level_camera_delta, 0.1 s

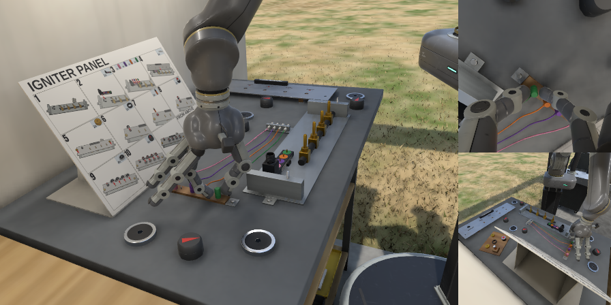R -55 397 624, -5 100 1, -97 -5 -23, 13, tips 0 -20 176, 30 124 158, 0 17 178, -30 125 157. Base. Camera 428, -3 46 89, 100 8 0

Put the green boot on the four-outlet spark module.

R500500500500500500487t500505500i500502499m500495500r500500499
